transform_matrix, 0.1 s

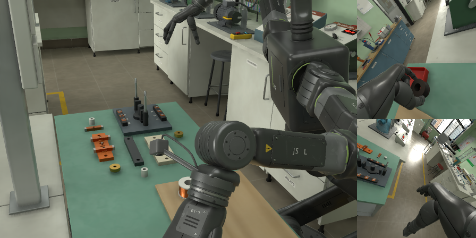R 414 -284 219, 0 0 -100, 100 0 0, 96, tips 15 -12 123, 21 106 124, 4 106 125, -13 107 122, -28 104 102. L 429 740 98, 0 -1 -100, -49 -87 1, 29, tips 15 -16 124, 15 -76 126, 6 -45 62, -11 -43 56, -22 -42 51. Base. Camera 436 1139 556, -1 -91 -42, -100 0 2
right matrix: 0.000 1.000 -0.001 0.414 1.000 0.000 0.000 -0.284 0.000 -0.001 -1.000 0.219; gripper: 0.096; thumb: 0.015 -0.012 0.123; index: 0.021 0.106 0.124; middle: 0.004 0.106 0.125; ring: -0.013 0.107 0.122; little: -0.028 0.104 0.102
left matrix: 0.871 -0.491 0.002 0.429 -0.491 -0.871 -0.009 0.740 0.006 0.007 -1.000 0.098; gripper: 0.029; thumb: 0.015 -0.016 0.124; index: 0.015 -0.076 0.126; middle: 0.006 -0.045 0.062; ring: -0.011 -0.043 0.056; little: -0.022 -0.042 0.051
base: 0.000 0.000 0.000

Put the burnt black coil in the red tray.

right matrix: 0.000 1.000 -0.003 0.414 1.000 0.000 0.001 -0.285 0.001 -0.003 -1.000 0.219
left matrix: 0.894 -0.448 0.008 0.422 -0.448 -0.894 -0.004 0.790 0.009 0.000 -1.000 0.093; gripper: 0.014; thumb: 0.016 -0.034 0.121; index: 0.017 -0.057 0.122; middle: 0.006 -0.045 0.063
